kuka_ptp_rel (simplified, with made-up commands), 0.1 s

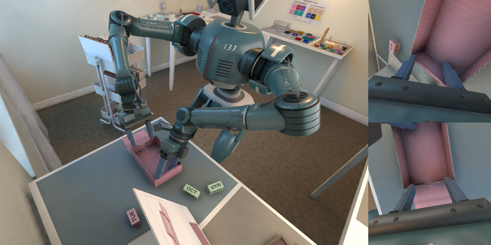R joints 102 22 -118 92 -67 44 -29, 479 -3 833, 4 41 -91, 100 -6 2, 66. L joints 101 33 -123 114 -128 68 10, 500 158 818, 54 13 -83, -83 -7 -55, 62. Torso joints 313. Base. Camera 736 425 1375, -56 -49 -67, -72 69 9

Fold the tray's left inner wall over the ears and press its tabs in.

R: PTP_REL {A1 0.07, A2 0.10, A3 -0.03, A4 0.18, A5 -0.07, A6 -0.08, A7 0.08}
R: GRIP(68.0)
L: PTP_REL {A1 0.72, A2 0.81, A3 0.78, A4 0.28, A5 1.31, A6 -1.03, A7 -1.66}
L: GRIP(58.3)
